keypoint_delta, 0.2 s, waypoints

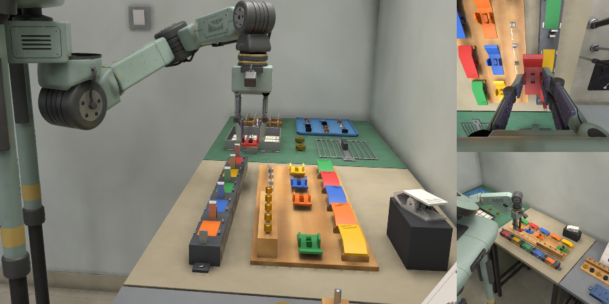R 52 230 1068, 0 100 0, -99 0 11, 34. Base. Camera 350, 0 25 97, 100 -1 0

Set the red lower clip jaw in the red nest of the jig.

R471512573468500505535501497 B500500500
